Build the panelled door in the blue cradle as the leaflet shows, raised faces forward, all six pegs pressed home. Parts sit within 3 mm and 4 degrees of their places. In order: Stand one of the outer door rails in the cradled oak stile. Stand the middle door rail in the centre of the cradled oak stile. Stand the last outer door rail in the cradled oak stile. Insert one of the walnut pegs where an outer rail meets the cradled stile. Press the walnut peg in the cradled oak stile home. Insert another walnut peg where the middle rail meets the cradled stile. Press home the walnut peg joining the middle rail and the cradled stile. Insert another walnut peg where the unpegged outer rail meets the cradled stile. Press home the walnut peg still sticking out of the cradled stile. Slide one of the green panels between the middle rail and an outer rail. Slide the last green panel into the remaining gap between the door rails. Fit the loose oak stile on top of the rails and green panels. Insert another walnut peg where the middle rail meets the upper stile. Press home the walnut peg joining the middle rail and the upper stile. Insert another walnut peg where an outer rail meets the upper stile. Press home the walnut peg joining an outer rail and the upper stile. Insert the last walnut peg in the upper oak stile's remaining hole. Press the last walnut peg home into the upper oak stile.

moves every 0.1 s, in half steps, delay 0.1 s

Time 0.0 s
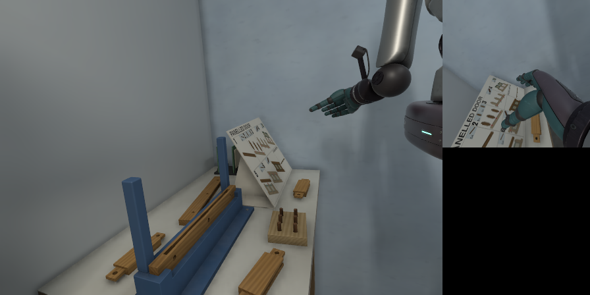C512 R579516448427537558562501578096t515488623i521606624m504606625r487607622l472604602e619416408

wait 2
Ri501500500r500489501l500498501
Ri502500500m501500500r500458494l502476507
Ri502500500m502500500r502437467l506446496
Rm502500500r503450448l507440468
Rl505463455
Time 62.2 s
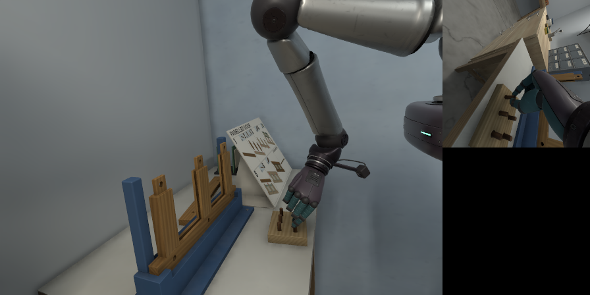C512 R539581389458589519459500409000t515537624i516557626m506545565r490542558l479541553e529463374

R474458490480532497500
R466462487475540497500
R461464485474542496500
R459466484472544496500
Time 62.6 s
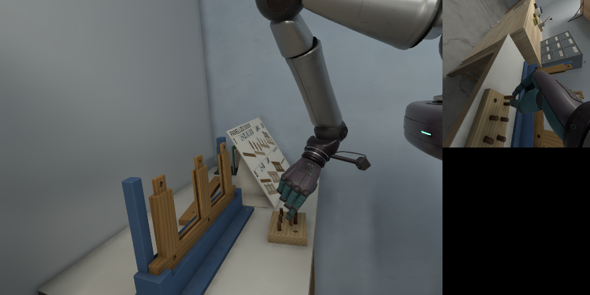C512 R535574387462591516445492417000t515537624i516557626m506545565r490542558l478541553e532456373

R459466484472544496500
R458468482473546498500
R458470482473546498500
R456470481473546498500
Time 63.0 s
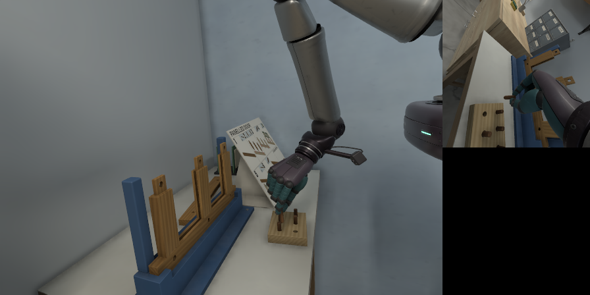C512 R529569384467594511426482435000t515537624i516557626m506545565r490542558l478541553e535448373

R456472481473544498500
R456474481472544500500
R457476479472544500500
R457476479472546500500e515472484
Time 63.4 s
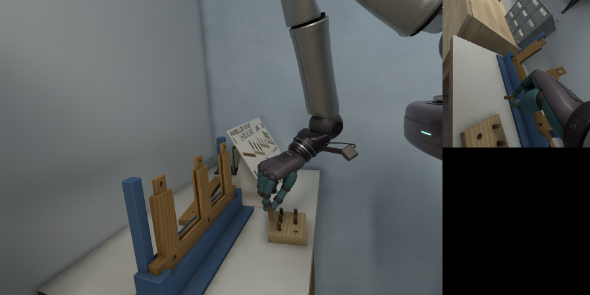C512 R520565380470595504412474461000t515537624i516557626m506545565r490542558l478541553e539440372

R459478478474546501500
R459478478473544503500
R462482477473544503500
R461484479473544503500
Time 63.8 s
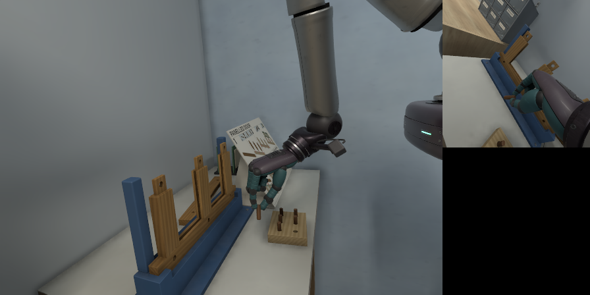C512 R514562377470595497405470488000t515537624i516557626m506545565r490542558l478541553e541436369

R464486478473546503500
R465488478473546505500
R466490476473546505500
R468492477474544507500
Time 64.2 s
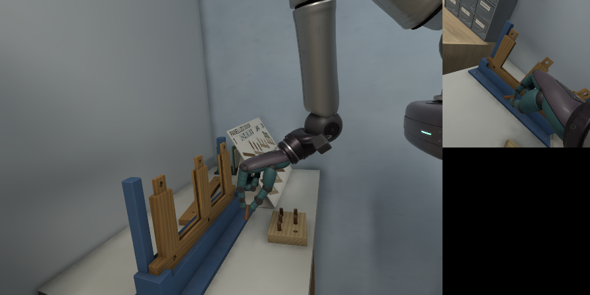C512 R508560373467594491406468513000t515537624i516557626m506545565r490542558l478541553e542435368

R468492477474544507500
R470494478474544507500
R470496478474544507500
R472500477473544509500
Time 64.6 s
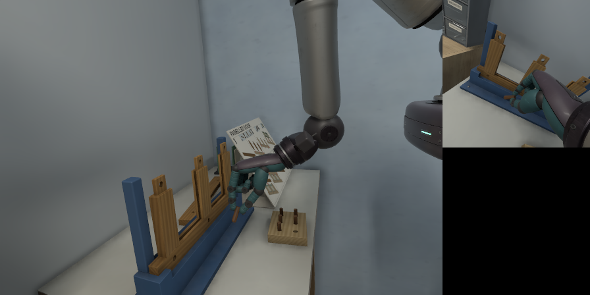C512 R502559369460591486415469542000t515537624i516557626m506545565r490542558l478541553e542434365

R475502476475544510500
R477504476474544512500
R477506476474544512500e486520475
R480508475473544513500
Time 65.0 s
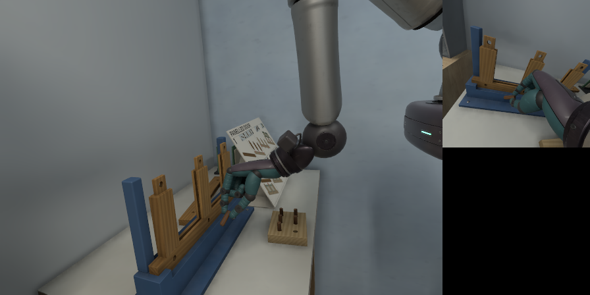C512 R497559365452586484429473565000t515537624i516557626m506545565r490542558l478541553e540437362

R480508475473544513500
R481510476475544514500
R483512477475544514500
R483512477475544516500
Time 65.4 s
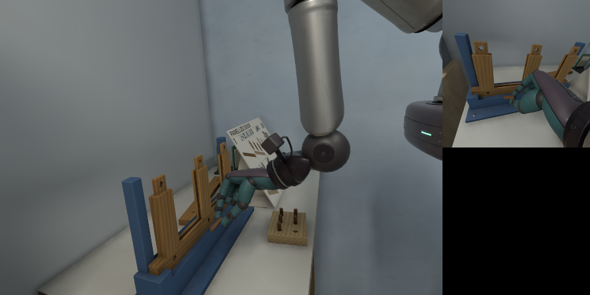C512 R494561362443581485447478581000t515537624i516557626m506545565r490542558l478541553e538440360

R485516477475544516500
R486516475475544516500
R488518476475542516500
R486518475476542519500
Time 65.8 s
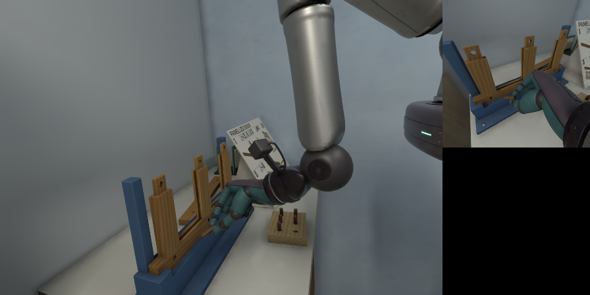C512 R490563358433573489469486594000t515537624i516557626m506545565r490542558l478541553e535445358

R488520476475542520500
R487522478475542520500
R487522478475542520500
R487522478475542520500
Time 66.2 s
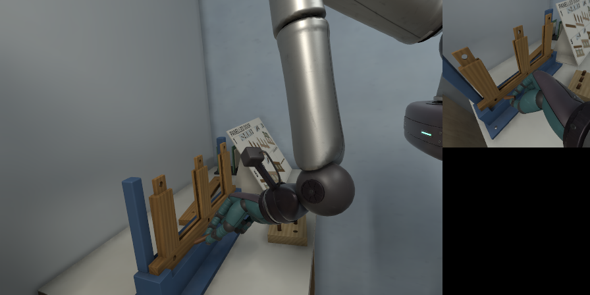C512 R488566354424565496493497600000t515537624i516557626m506545565r490542558l478541553e531452356

R489522479475542520500
R489524479475542520500
R489522479475542520500
R488524481477540521500
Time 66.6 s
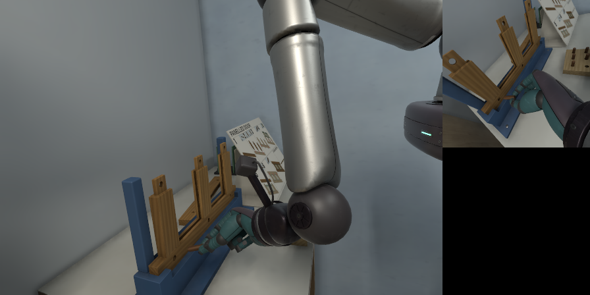C512 R485569351418556506515511598000t515537624i516557626m506545565r490542558l478541553e529459355

R487522482476540523500
R487522484476540523500
R480520490480536520500
R474520496481530516500
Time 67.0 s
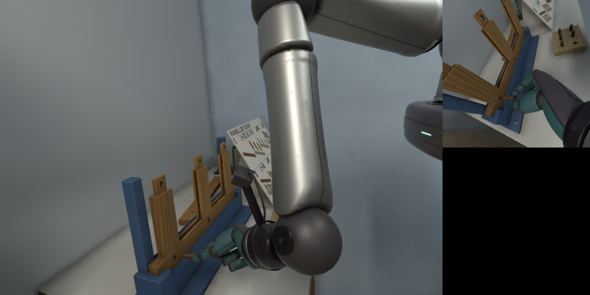C512 R482573349414547520536528589000t515537624i516557626m506545565r490542558l478541553e526468354

R477514500
R487508501493510506500
hold
hold
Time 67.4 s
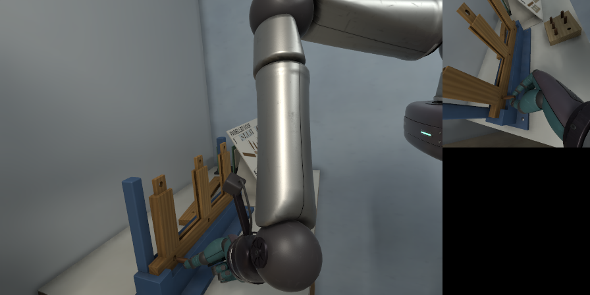C512 R479575349414544525542534584000t515537624i516557626m506545565r490542558l478541553e526471354

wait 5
R502498501499502502500
R501498503501502503500
R499500504
R496500505
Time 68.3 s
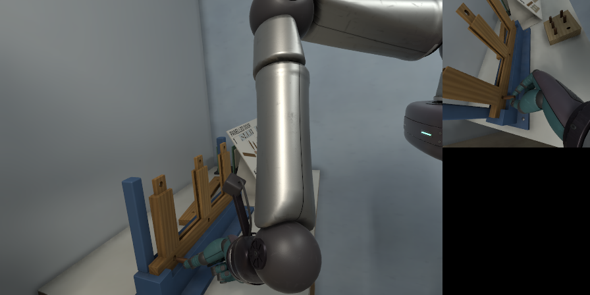C512 R479575349413543526542534584000t515537624i516557626m506545565r490542558l478541553e526471354

R494498504t502508498i502491497r500501499
R492498505
R492498505
R492498505
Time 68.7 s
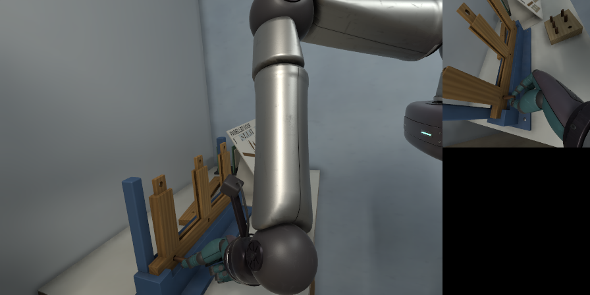C512 R477575350413543526542534584000t516537625i517557626m506545565r490542557l478541553e526472354

hold
hold
hold
hold
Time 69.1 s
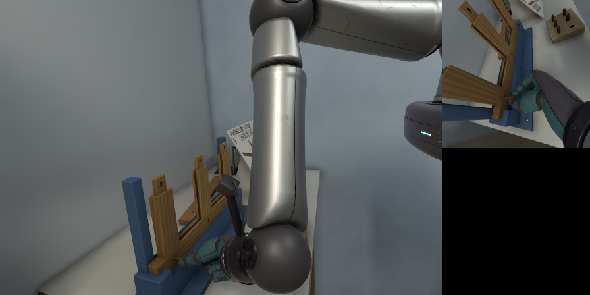C512 R476575350413543526542534584000t516537625i517557626m506545565r490542557l478541553e526472354

hold
R497498503
R492498505
R486498508499502502500
R486500508t500506498i500494498
R491500507t500502499i500498499
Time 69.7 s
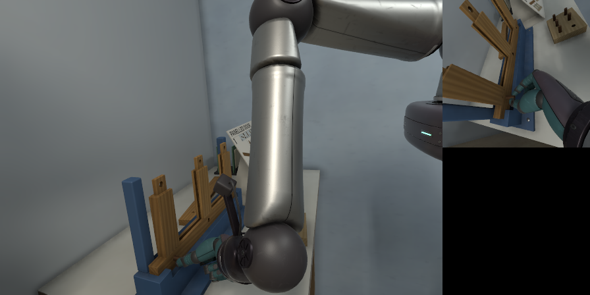C512 R475575350413543526542534584000t516537625i517557626m506545565r490542557l478541553e526472355

Rt500499500i500501500
Rt500497500i500503500
Rt500496500i500505500
hold
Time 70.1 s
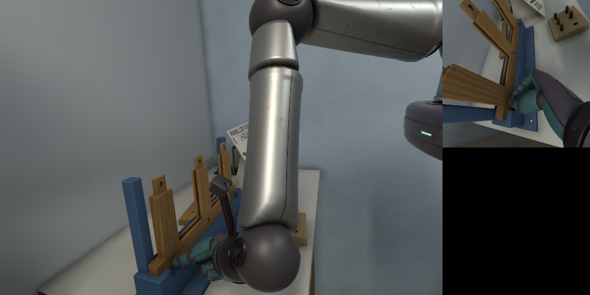C512 R474575351413542527542535584003t516534625i516559626m506545565r490542557l478541553e526472355

Ri500502500m500500502r500500502l500500502
Rt499499500i499500500m500501504r500500504l500499504
R504496500t499497500i499503500m500499506r500500504
R516496491m500500504r500498506l500500503
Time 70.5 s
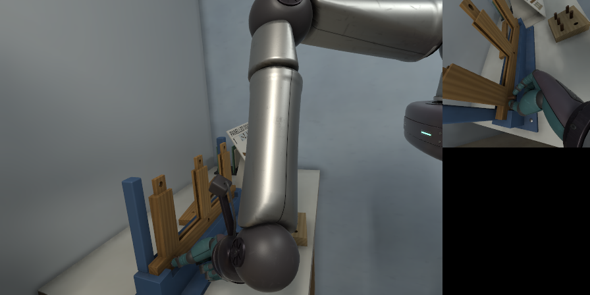C512 R474575351413542527542534584007t516531625i516562626m507545568r490542560l478540555e526472355

R526494482t500497500r500498504l500500502
R524490471m500500502r500499503
R513484466l501500501
R499486474r500500501l501500501
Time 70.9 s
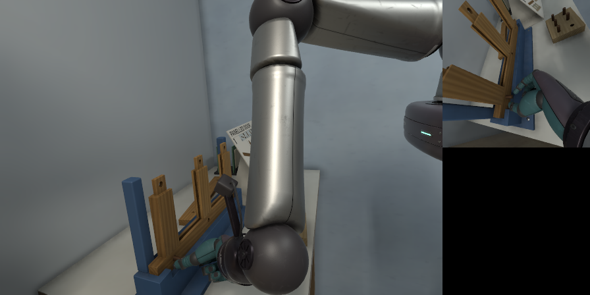C512 R476575349413542527542535584011t515528625i515565626m507545571r490540565l478540558e526472354

R490490488m500500502
R484496503l500499501
R479498509m500499501
R476498512
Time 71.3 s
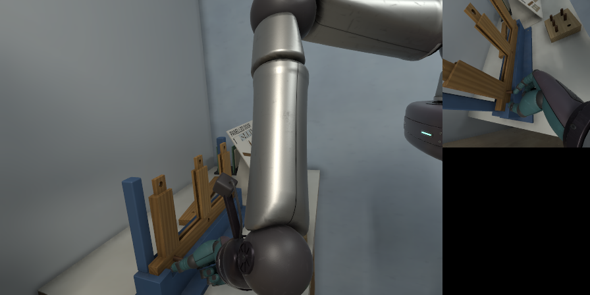C512 R475573346413542527542535584011t515528625i515565626m507544574r490540566l479540559e526471352

R471498515
Ri500501500
hold
R487498506501498503500i500502501
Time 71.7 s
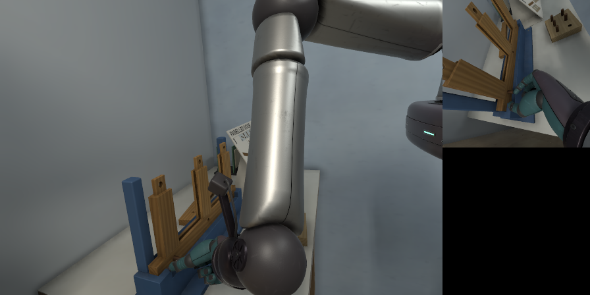C512 R474573346414543527544534583011t515528625i515565625m507543574r490540566l478539559e526472353

R502498501
R515498495
R524500492
R526500493
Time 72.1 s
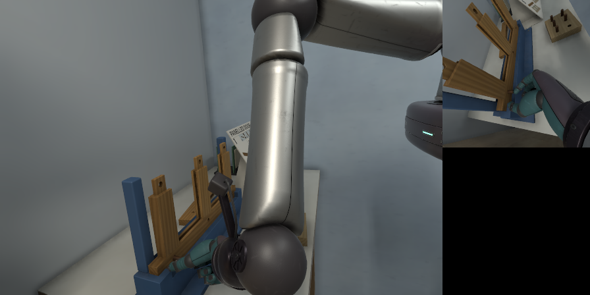C512 R474573346414543527543534584011t515528625i515565625m507543574r490540566l478539559e526472352

R522498493i500499500
hold
hold
hold
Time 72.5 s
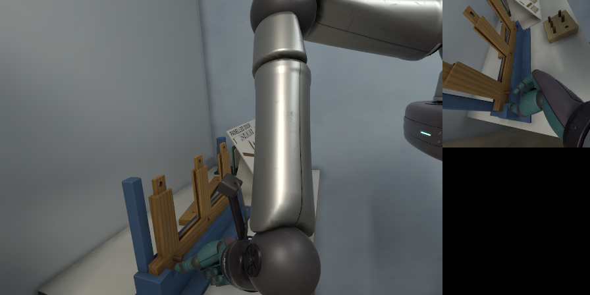C512 R477573345413542527543534584011t515528625i515565626m507543574r490540566l478539559e526471351

hold
R518498505503492493500
R531496509508484484500
R540496519512476475500
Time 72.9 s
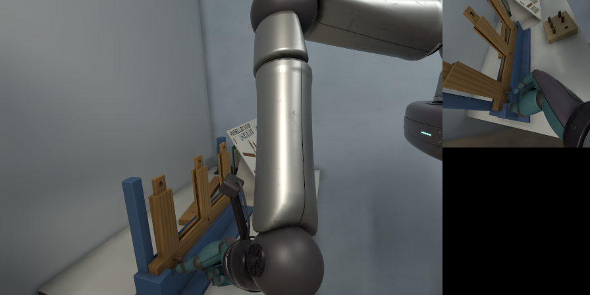C512 R478573345414543526542533585011t515528625i515565626m507543574r490540566l478539559e526471351

R541494528516472470500
R540494536517470466500
R539494538518468464500
R538494540518468464500
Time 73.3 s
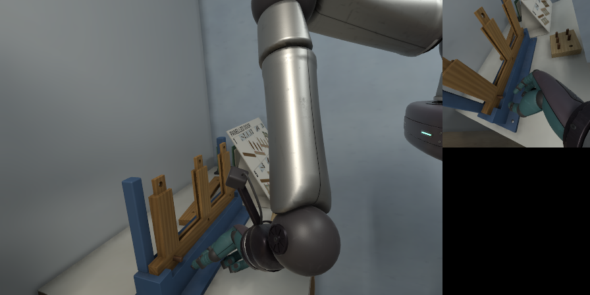C512 R484573349419555517532520593011t515528625i515565626m507543574r490540566l478539559e527466354

R539494543518468464500
R539494543518468464500
R539492543518468464500
R539494543518468464500
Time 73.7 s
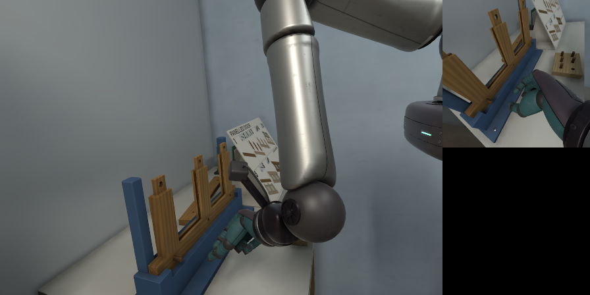C512 R491573356430571509516504599011t515528625i515565626m507543574r490540566l478539559e529458359

R540494541518468464500
R539494543518468464500
R539492543518470464500
R539492543518470464500
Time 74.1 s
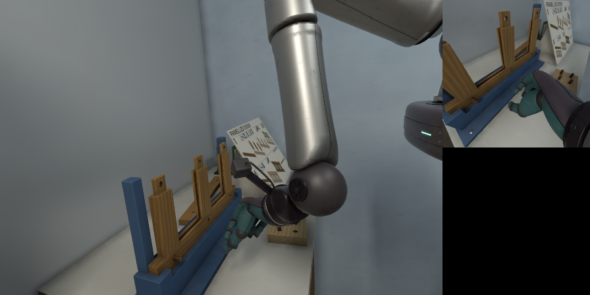C512 R497573361442582505500494600011t515528625i515565626m507543574r490540566l478539559e531454362

R539492543518470464500
R538492540518468464500
R538492540518468464500
R539492538518468464500
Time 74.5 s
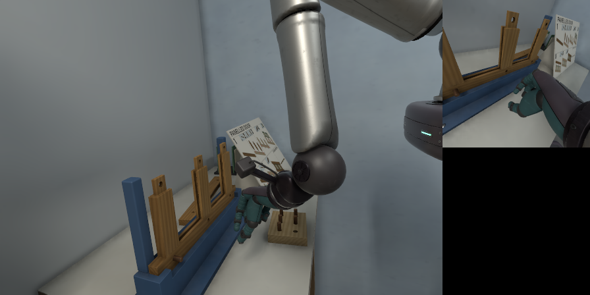C512 R503572367458591505481486597011t515528625i515565626m507543574r490540566l478539559e534448365

R541494539516470463500
R539494538516470463500
R539492538519470462500
R539492538519470462500
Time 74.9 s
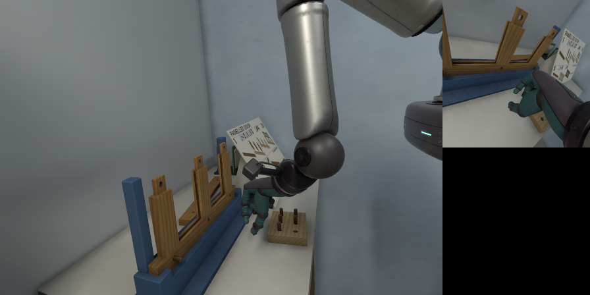C512 R511571374479597509460483590011t515528625i515565626m507543574r490540566l478539559e537441367

R539492538519470462500
R539492538518470464500
R537492538518470464500
R538492536516470463500
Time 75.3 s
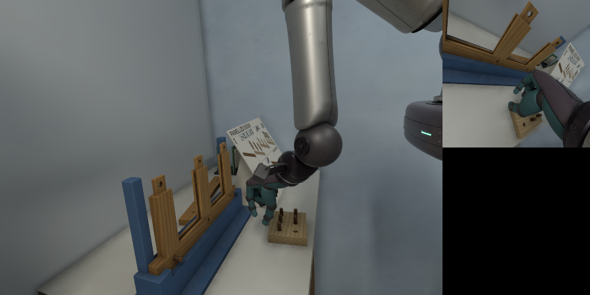C512 R517570380496599517442484580011t515528625i515565626m507543574r490540566l478539559e540437367

R536492535516470463500
R537492533517470461500
R535494531519470462500
R534494530519468462500
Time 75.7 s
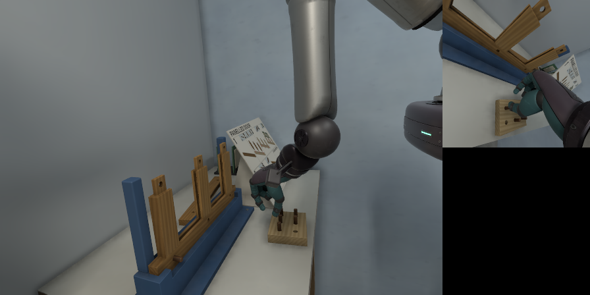C512 R522569385511596525429490570011t515528625i515565626m507543574r490540566l478539559e542435366

R531500527518470464500
R527524525513476473500
R523548524509484482500
R517550517504492491500
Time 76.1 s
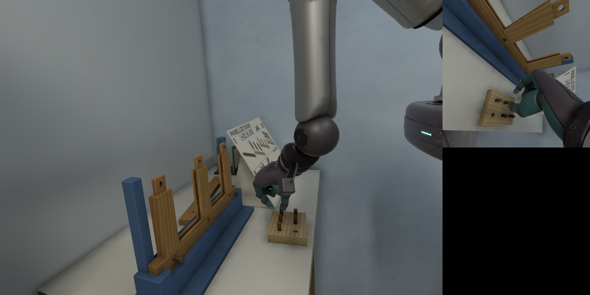C512 R528571390524590537418499557011t515528625i515565626m507543574r490540566l478539559e540436365

hold
hold
hold
hold
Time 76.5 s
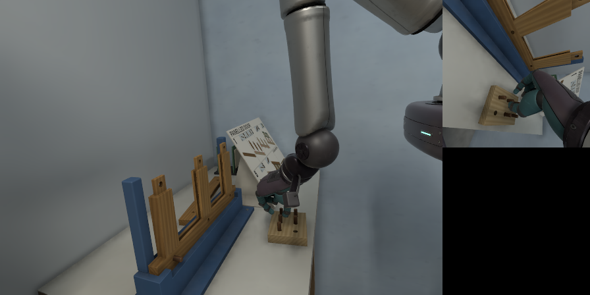C512 R529576391525589538417500556011t515528625i515565626m507543574r490540566l478539559e538440365

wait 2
R502516501502500501500
R504530500503500499500e479536505
R504540500
R502538501
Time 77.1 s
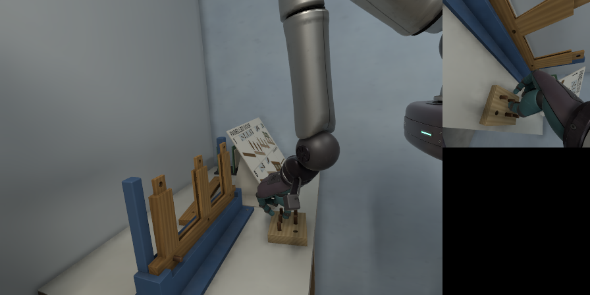C512 R529577391525589538417500556011t515528625i515565626m507543574r490540566l478539559e537443365

R502528501
Rt500506500i501494500
R502506501
R502502501t500506500i501494500
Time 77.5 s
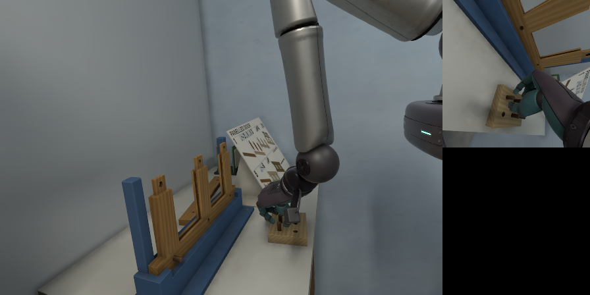C512 R529583391526589538417500556009t515529625i515564626m507543574r490540566l478539559e534448366

Rt500506500i500494500
Rt500505500i500494500
Ri500496500
Rt500505498i501494498
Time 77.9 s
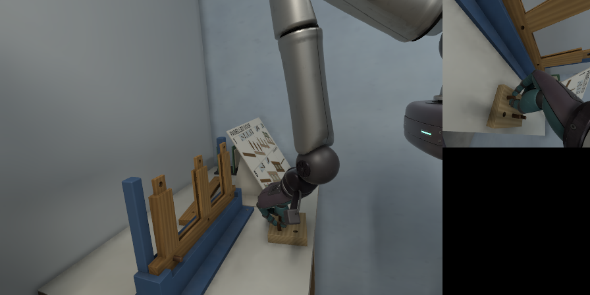C512 R529583391526589539417500556000t515536625i516557627m507543574r490540566l478539559e533449366

Rt501508496i502491496m500500497r500500497l501500497
Rt501508497
Rt501511497i501491497m500500497r500500497
Rt501510498m500500497r500500497l501501498
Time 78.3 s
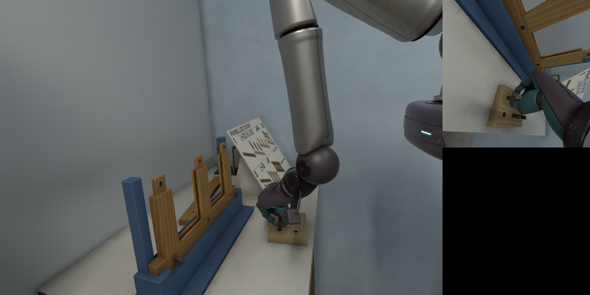C512 R529583391526589539417500556000t515536624i517556625m507543571r490540564l479539557e533449366

Rm500500497l500501498
Rm500500497r500500497l500500498
Rm500500497r500500497l500500498
hold
